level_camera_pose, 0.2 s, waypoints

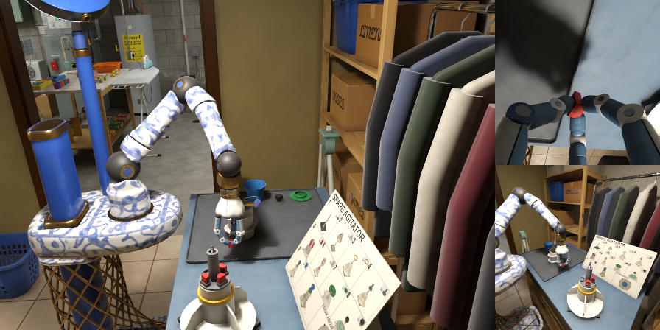R -81 718 1074, -3 99 -14, -22 -14 -97, 10, tips 0 -13 146, 11 7 146, -11 7 146. Base. Camera 803, -2 39 92, 100 4 0
R480680518497599486478486403010t500500500i500500500m500500500 B500500500

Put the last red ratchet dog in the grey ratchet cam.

R475669510498599488492488401000t500513493i484490490m516491490
